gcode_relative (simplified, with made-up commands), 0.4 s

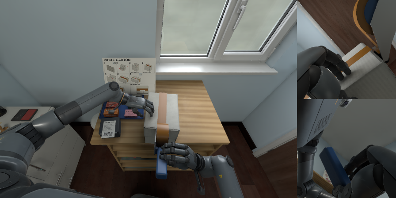R 278 -17 297, -4 100 0, 1 0 100, 14, tips 26 29 123, 25 66 126, 6 55 122, -13 55 119. L 522 92 196, 2 -43 -90, -4 90 -43, 45, tips 17 -16 124, 26 -78 125, 6 -78 125, -15 -78 121. Base. Camera 125 12 770, 66 11 -74, 16 -99 0

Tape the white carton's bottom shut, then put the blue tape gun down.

T1 G91 G1 X0.1 Y0.5 Z-9.9 A0.0 B0.0 C0.0 S0.0
T2 G91 G1 X0.0 Y0.0 Z0.0 A0.0 B0.0 C0.0 S41.6
